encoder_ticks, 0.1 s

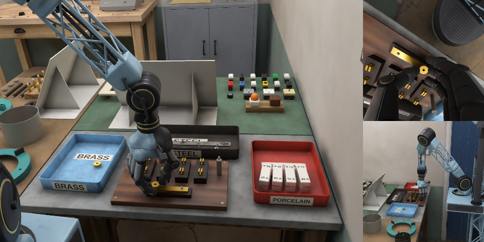R joints -25 37 -58 136 57 38 159, 462 -183 47, 0 1 -100, -55 84 0, 19, tips 0 -21 175, 30 15 176, 0 21 179, -30 14 176. Torso joints 468. Camera -278 -450 686, 84 20 -50, 20 -98 -6
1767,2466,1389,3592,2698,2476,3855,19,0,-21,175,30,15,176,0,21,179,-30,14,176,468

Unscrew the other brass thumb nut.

1778,2458,1405,3593,2687,2465,3797,5,0,-12,172,30,14,176,0,12,175,-30,13,176,468
